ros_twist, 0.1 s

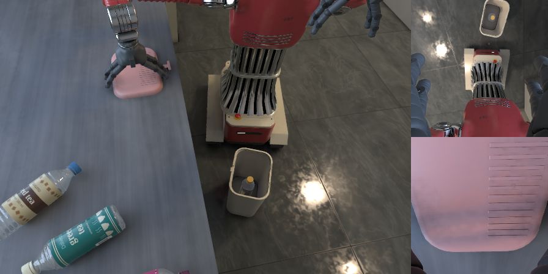R 489 -495 771, -1 0 -100, -27 96 0, 126, tips 19 -98 130, 18 98 132, -18 99 131, -18 -98 132. L 537 86 1045, 0 0 -100, 0 -100 0, 126, tips 18 74 147, 18 -74 147, -18 -74 147, -18 74 147. Camera 1195 -260 1479, -56 1 -83, -3 100 3

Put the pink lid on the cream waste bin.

right_twist: {linear: {x: 0.001, y: 0.000, z: -0.008}, angular: {x: 0.00, y: 0.00, z: 0.00}}
right_gripper: {position: 0.126}
right_thumb: {thumb_x: 0.000, thumb_y: 0.000, thumb_z: 0.000}
right_index: {index_x: 0.000, index_y: 0.000, index_z: 0.000}
right_middle: {middle_x: 0.000, middle_y: 0.000, middle_z: 0.000}
right_ring: {ring_x: 0.000, ring_y: 0.000, ring_z: 0.000}
left_twist: {linear: {x: 0.000, y: 0.000, z: 0.000}, angular: {x: 0.00, y: 0.00, z: 0.00}}
left_gripper: {position: 0.126}
left_thumb: {thumb_x: 0.000, thumb_y: 0.000, thumb_z: 0.000}
left_index: {index_x: 0.000, index_y: 0.000, index_z: 0.000}
left_middle: {middle_x: 0.000, middle_y: 0.000, middle_z: 0.000}
left_ring: {ring_x: 0.000, ring_y: 0.000, ring_z: 0.000}
